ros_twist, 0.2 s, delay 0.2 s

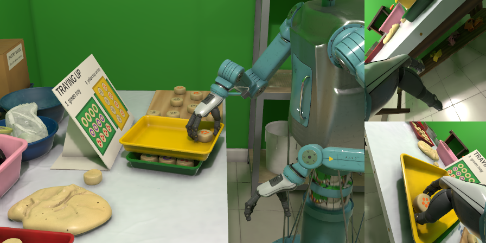R 440 -8 843, 0 0 -100, 90 44 1, 63, tips 15 7 124, 21 86 125, 4 86 125. L 275 240 695, 0 0 -100, -100 0 0, 96, tips 15 12 123, 21 -106 124, 4 -106 125. Base. Camera 560 1309 1449, -3 -92 -39, -100 4 -1

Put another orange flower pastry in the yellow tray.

right_twist: {linear: {x: -0.015, y: -0.076, z: 0.151}, angular: {x: 0.00, y: 0.02, z: 0.02}}
right_gripper: {position: 0.064}
right_thumb: {thumb_x: 0.000, thumb_y: 0.000, thumb_z: 0.000}
right_index: {index_x: 0.000, index_y: 0.000, index_z: 0.000}
right_middle: {middle_x: 0.000, middle_y: 0.000, middle_z: 0.000}
left_twist: {linear: {x: 0.000, y: 0.000, z: 0.000}, angular: {x: 0.00, y: 0.00, z: 0.00}}
left_gripper: {position: 0.096}
left_thumb: {thumb_x: 0.000, thumb_y: 0.000, thumb_z: 0.000}
left_index: {index_x: 0.000, index_y: 0.000, index_z: 0.000}
left_middle: {middle_x: 0.000, middle_y: 0.000, middle_z: 0.000}
cmd_vel: {linear: {x: 0.000, y: 0.000}, angular: {z: 0.00}}
